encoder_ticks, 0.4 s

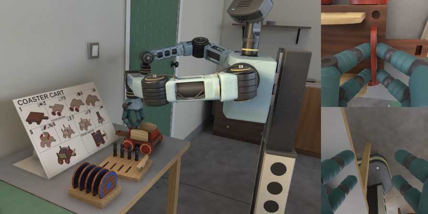R joints 110 35 -120 78 -71 76 -37, 561 -224 158, 1 -1 -100, -30 -95 0, 47, tips 19 -32 131, 19 32 131, -19 31 131, -19 -31 131. L joints 81 16 -87 75 -97 89 55, 515 41 95, -4 0 -100, 100 -5 -4, 0, tips 19 6 130, 19 -9 130, -19 -8 131, -19 7 130. Torso joints 684. Base. Camera 91 1117 533, 26 -92 -28, -96 -28 5
3300,2452,686,2935,1243,2917,1632,47,19,-32,131,19,32,131,-19,31,131,-19,-31,131,2968,2236,1059,2903,945,3063,2679,0,19,6,130,19,-9,130,-19,-8,131,-19,7,130,684,0,0,2048

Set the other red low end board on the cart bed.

3300,2452,686,2935,1244,2917,1632,47,19,-32,131,19,32,131,-19,31,131,-19,-31,131,2966,2236,1057,2905,942,3059,2676,0,18,-17,116,19,30,98,-19,32,98,-19,-31,99,684,0,0,2048
